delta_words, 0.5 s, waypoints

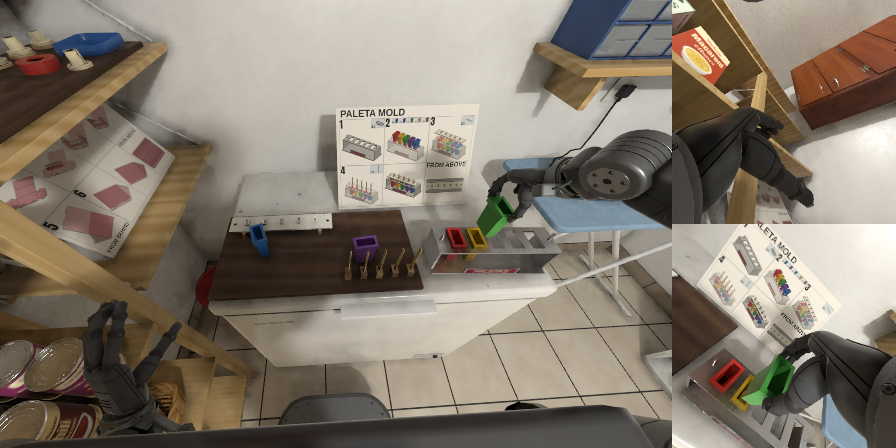R 352 370 355, -2 100 0, -9 0 100, 54, tips 12 6 105, 20 73 106, 6 73 105, -8 35 47, -18 35 42. L -281 372 121, 10 -6 99, 30 95 2, 81, tips 13 10 103, 18 -89 104, 3 -90 105, -11 -90 102, -24 -88 86. Base. Head -3 50. Camera 587, 0 77 64, 100 0 0

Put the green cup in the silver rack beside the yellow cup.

R right 54 down 36 away 6 cw 5 tipright 1 close 14t500516499i500494500m500490499r500499501l500500500 L right 0 tipaway 0t500500500i500500500m500500500r500500500 B500500500 E501500
